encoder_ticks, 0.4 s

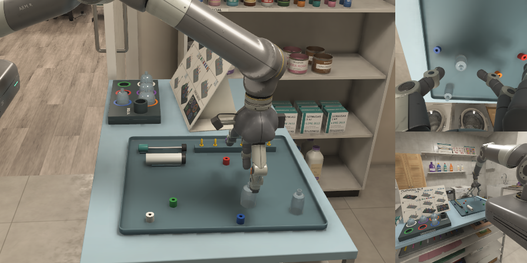R joints 8 61 -13 57 -7 75 -134, 762 -171 98, 0 2 -100, -4 100 2, 70, tips 0 -48 176, 30 124 157, 0 45 178, -30 125 157. Torso joints 837. Base. Camera 546 -1118 703, 8 88 -46, 100 -7 3
2140,2741,1902,2695,1966,2903,526,70,0,-48,176,30,124,157,0,45,178,-30,125,157,837,0,0,2048

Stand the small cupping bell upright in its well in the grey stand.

2140,2756,1906,2699,1975,2876,537,53,0,-36,176,30,124,157,0,33,178,-30,125,157,836,0,0,2048
